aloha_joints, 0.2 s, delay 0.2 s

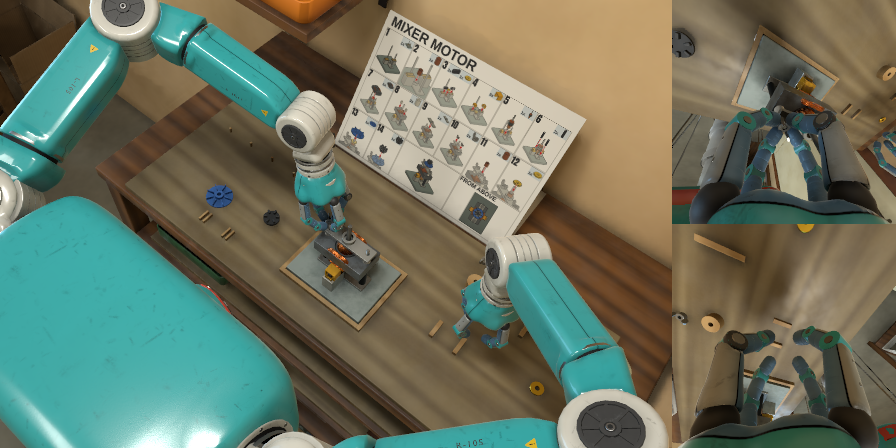R joints 109 73 -111 110 108 -67 -108, 436 -308 122, 0 0 -100, -92 39 0, 32, tips 0 -22 124, 22 0 123, 0 23 123, -23 0 123. L joints 109 36 -93 99 -67 59 63, 413 -10 152, 0 -26 -97, 97 -25 7, 11, tips 0 13 121, 13 0 122, 0 -11 122, -14 0 123. Torso joints 440. Base. Camera -55 -352 1034, 45 31 -84, 64 -77 6
[1.906, 0.627, -1.620, 1.725, -1.165, 1.023, 1.106, 0.08, 0.000, 0.013, 0.121, 0.013, 0.000, 0.122, 0.000, -0.011, 0.122, -0.014, 0.000, 0.123, 1.896, 1.281, -1.942, 1.926, 1.879, -1.169, -1.887, 0.25, 0.000, -0.022, 0.124, 0.022, 0.000, 0.123, 0.000, 0.023, 0.123, -0.023, 0.000, 0.123, 0.440, 0.000, 0.000, 0.000]

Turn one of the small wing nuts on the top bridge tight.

[1.823, 0.627, -1.511, 1.725, -1.254, 1.109, 0.207, 0.00, 0.000, 0.000, 0.114, -0.007, 0.000, 0.111, 0.000, 0.006, 0.112, 0.009, 0.000, 0.109, 1.897, 1.281, -1.942, 1.925, 1.880, -1.170, -1.888, 0.26, 0.000, -0.023, 0.124, 0.022, 0.000, 0.123, 0.000, 0.023, 0.123, -0.023, 0.000, 0.123, 0.439, 0.000, 0.000, 0.000]
